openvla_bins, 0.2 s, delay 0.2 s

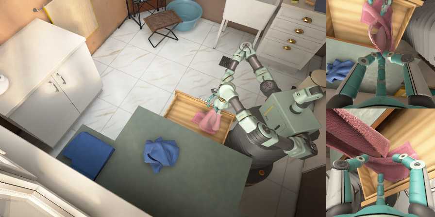R 383 -6 1532, -37 91 20, -5 -23 97, 61, tips 0 -39 146, 33 20 147, -34 19 147. L 354 14 1319, 0 49 87, 96 -25 14, 1, tips 0 15 146, 3 -2 148, -6 0 147. Base. Camera 2183, 0 -49 -87

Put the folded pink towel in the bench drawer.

123 141 131 130 125 130 110 128 129 128 128 127 128 128 128 128 128 128 128 128 128 128 76 128 128 128 128 128 128 128 128 128 128 128 128
